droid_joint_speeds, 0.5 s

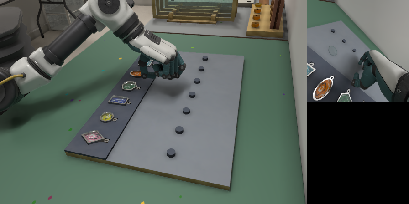R joints 17 26 110 7 -89 33, 496 -390 37, 0 0 -100, 87 -48 0, 18, tips 17 24 106, 17 70 108, 6 44 74, -10 40 66, -21 39 60. Torso joints 285. Base. Camera 308 -923 380, 23 78 -59, 94 -34 -8

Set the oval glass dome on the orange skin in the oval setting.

[0.38, -0.51, -0.47, -0.78, -0.11, 0.32, 0.82, 0.000, 0.000, 0.000, 0.000, 0.000, 0.000, 0.000, 0.000, 0.000, 0.000, 0.000, 0.000, 0.000, 0.000, 0.000, 0.000, 0.000, 0.000, 0.000]
